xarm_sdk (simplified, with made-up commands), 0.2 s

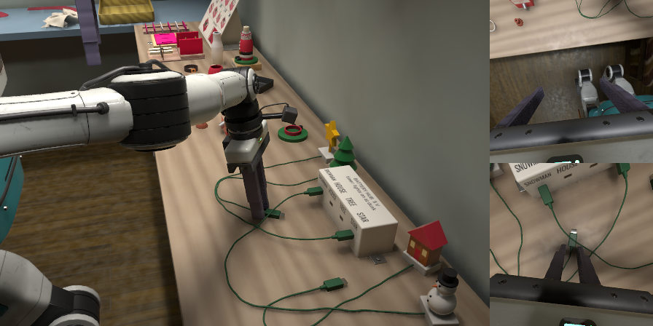R 558 12 16, 15 -9 -98, -52 -86 0, 25. L 282 231 299, 0 0 -100, 0 -100 0, 128. Base. Camera 338 -700 568, 22 83 -51, 97 -26 0
right.set_servo_cartesian([558.0, 12.4, 15.6, 179.8, -10.0, -31.1])
right.set_gripper_position(169)
left.set_servo_cartesian([281.9, 230.5, 298.9, 179.9, 0.0, 0.1])
left.set_gripper_position(850)
base.move(0.0, 0.0, 0.0)

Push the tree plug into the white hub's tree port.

right.set_servo_cartesian([567.6, 7.3, 16.3, 180.0, -10.5, -31.2])
left.set_servo_cartesian([282.0, 230.5, 298.8, 179.9, 0.0, 0.1])
base.move(-0.1, 0.0, 0.0)
